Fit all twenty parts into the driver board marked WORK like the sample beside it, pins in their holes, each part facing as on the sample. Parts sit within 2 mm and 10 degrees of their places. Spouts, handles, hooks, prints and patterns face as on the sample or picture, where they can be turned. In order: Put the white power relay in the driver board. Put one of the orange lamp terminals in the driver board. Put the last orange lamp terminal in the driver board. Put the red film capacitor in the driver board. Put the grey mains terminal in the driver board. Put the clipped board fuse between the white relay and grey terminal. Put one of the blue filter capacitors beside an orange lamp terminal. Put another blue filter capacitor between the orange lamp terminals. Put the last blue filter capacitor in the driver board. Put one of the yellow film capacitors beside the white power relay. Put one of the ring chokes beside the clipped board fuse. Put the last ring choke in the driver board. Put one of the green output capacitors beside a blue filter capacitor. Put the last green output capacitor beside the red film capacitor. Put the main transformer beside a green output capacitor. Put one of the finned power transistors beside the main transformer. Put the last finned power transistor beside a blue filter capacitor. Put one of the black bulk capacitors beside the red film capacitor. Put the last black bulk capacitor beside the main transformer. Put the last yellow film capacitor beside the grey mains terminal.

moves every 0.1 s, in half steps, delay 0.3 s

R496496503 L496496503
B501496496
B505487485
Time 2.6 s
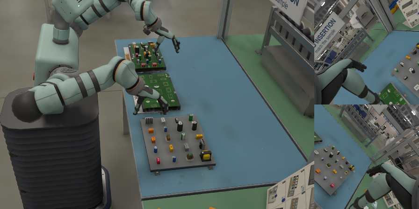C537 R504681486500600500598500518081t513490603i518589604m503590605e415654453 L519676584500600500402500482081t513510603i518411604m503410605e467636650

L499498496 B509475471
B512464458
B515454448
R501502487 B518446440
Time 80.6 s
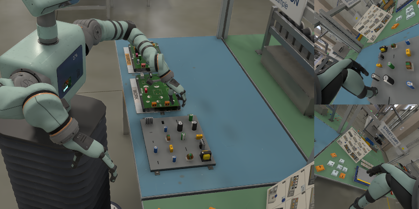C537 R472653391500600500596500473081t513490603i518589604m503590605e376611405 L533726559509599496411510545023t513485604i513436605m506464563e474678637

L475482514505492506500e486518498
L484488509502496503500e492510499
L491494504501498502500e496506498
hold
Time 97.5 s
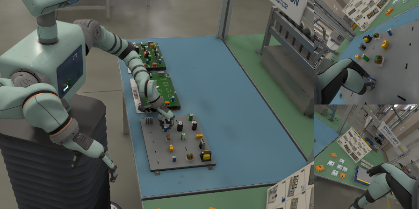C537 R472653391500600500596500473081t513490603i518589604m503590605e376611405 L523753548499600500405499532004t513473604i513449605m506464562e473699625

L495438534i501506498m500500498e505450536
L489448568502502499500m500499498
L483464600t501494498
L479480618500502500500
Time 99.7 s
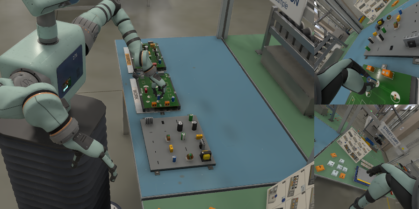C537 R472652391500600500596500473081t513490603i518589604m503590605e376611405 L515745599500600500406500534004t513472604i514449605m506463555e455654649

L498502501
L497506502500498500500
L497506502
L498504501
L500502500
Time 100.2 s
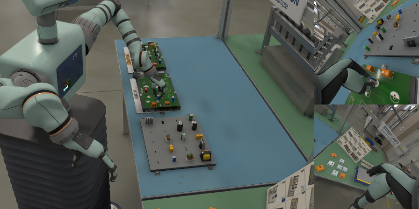C537 R472652391500600500596500473081t513490603i518589604m503590605e376611405 L514745599500600500406500534004t513472604i514449605m506463555e455655650

L500500500
L500502500
hold
L497504500
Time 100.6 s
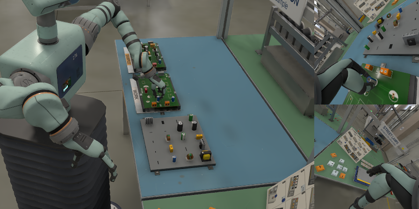C537 R472652391500600500596500473081t513490603i518589604m503590605e376611405 L514747599500600500406500534004t513472604i514449605m506463555e454657650

hold
L500502500
hold
L498500501
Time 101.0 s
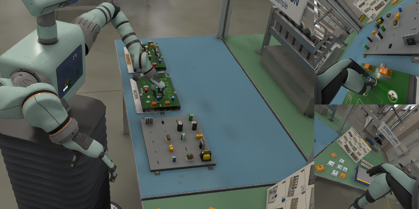C537 R472652391500600500596500473081t513490603i518589604m503590605e376611405 L514748599500600500406500534004t513472604i514449605m506463555e454658650

hold
hold
Lt499503502i499497502m499501507
Lt499501502i499499502
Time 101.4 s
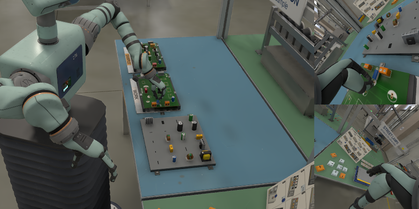C537 R472652391500600500596500473081t513490603i518589604m503590605e376611405 L514748599500600500406500534000t514468603i514453604m506463555e454658650

hold
Lt499497500i500504500
L500496500t500503500i500499500
L500486500t500510500i499491500
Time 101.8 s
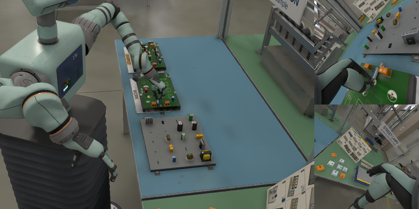C537 R472652391500600500596500473081t513490603i518589604m503590605e376611405 L514748599500600500406500534000t513469604i513452605m505464561e454658650

L499476498498496501500t500512500i499488500
L500478490494470502500e496504501
L504486485491446502500e487542500
L504492482490440500500e483558500
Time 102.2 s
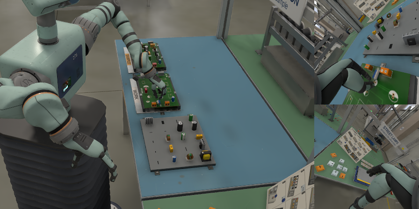C537 R472652391500600500596500473081t513490603i518589604m503590605e376611405 L514747599500600500406500534000t513470604i513452605m505464562e454657650

L502496483490448500500e482564496
L500496490494470499500e488540497
hold
hold
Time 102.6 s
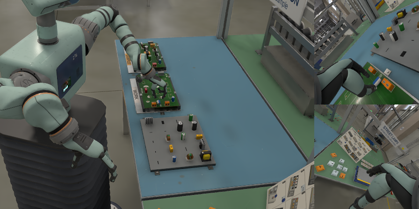C537 R472653391500600500596500473081t513490603i518589604m503590605e376611405 L515744595500600493400500497014t513479604i513443606m505464562e452663650

hold
L499506498
L497516500
L498520501
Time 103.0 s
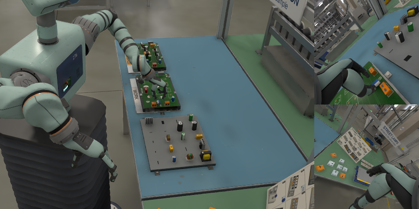C537 R472652391500600500596500473081t513490603i518589604m503590605e376611405 L515744594501600492401500488014t513479604i513443606m505464562e451668649

L498518501
L500514500
L500510500
hold
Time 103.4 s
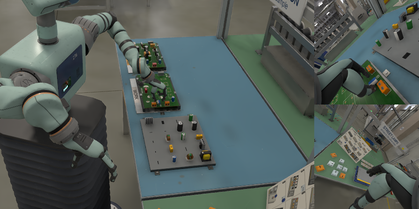C537 R472652391500600500596500473081t513490603i518589604m503590605e376611405 L515748594501600492401500489014t513479604i513443606m505464562e450672648

hold
Lt500497500i500504500
Lt500495500i500506500
hold
Lt500496500i500506500
